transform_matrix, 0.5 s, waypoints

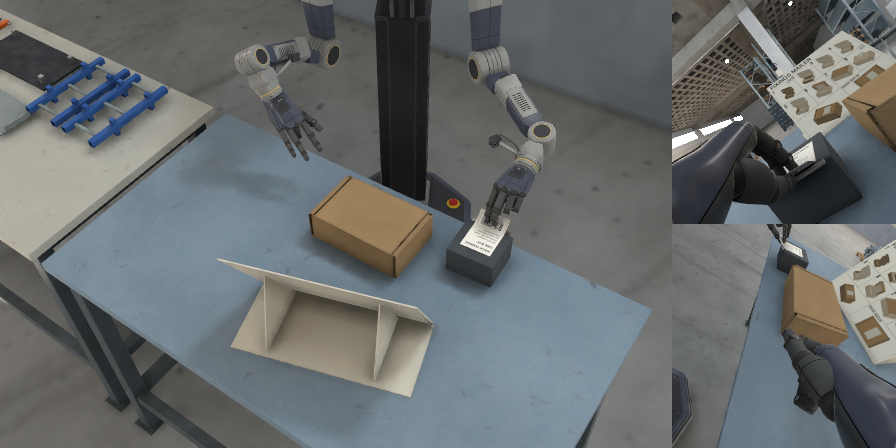R 381 -241 953, -16 6 -99, 73 68 -7, 0, tips 56 103 74, 26 141 100, 6 36 72, -17 145 98, -39 121 88. L 631 273 940, 58 -28 -76, -69 33 -64, 0, tips 15 -41 125, 25 -54 126, 6 -55 125, -10 -40 63, -21 -39 58. Base. Camera 1882 171 2284, -66 -15 -74, -14 99 -7
right matrix: -0.667 0.728 -0.156 0.381 0.729 0.681 0.062 -0.241 0.152 -0.072 -0.986 0.953; gripper: 0.000; thumb: 0.056 0.103 0.074; index: 0.026 0.141 0.100; middle: 0.006 0.036 0.072; ring: -0.017 0.145 0.098; little: -0.039 0.121 0.088
left matrix: -0.429 -0.691 0.582 0.631 -0.903 0.328 -0.277 0.273 0.000 -0.644 -0.765 0.940; gripper: 0.000; thumb: 0.015 -0.041 0.125; index: 0.025 -0.054 0.126; middle: 0.006 -0.055 0.125; ring: -0.010 -0.040 0.063; little: -0.021 -0.039 0.058
base: 0.000 0.000 0.000

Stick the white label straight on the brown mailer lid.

right matrix: -0.667 0.728 -0.156 0.381 0.729 0.682 0.063 -0.241 0.152 -0.071 -0.986 0.953; thumb: 0.056 0.103 0.075; index: 0.026 0.143 0.098; middle: 0.005 0.037 0.072; little: -0.039 0.122 0.087
left matrix: -0.431 -0.692 0.579 0.641 -0.902 0.329 -0.279 0.269 0.003 -0.643 -0.766 0.974; thumb: 0.015 -0.047 0.123; index: 0.024 -0.049 0.124; middle: 0.006 -0.053 0.125; ring: -0.010 -0.041 0.060; little: -0.021 -0.040 0.055
base: 0.000 0.000 -0.001
